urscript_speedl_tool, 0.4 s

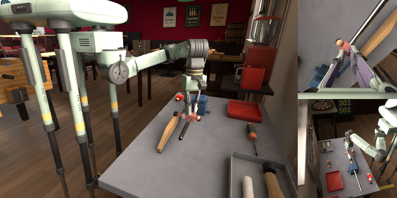R 176 298 643, 1 100 0, -98 1 -18, 16. Base. Camera 1177, 0 36 93, 100 1 0

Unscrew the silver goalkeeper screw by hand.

speedl(in_tool([0.006, -0.013, 0.002, 0.00, 0.01, 2.23]), a=5)
rq_move(222)
set_base([0.000, 0.000, 0.000])
